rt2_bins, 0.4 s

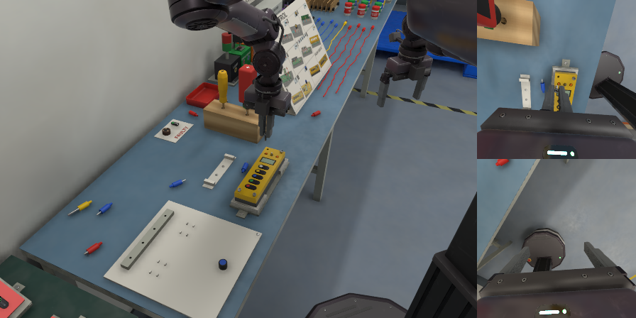R 403 -187 935, 0 0 -100, 0 -100 0, 110. L 435 203 893, -1 1 -100, -70 -71 0, 8. Base. Camera -353 550 1493, 74 -25 -63, -33 -94 -1

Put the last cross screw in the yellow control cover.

0 128 128 128 128 128 128 0 131 123 109 128 128 128 255 128 128 128
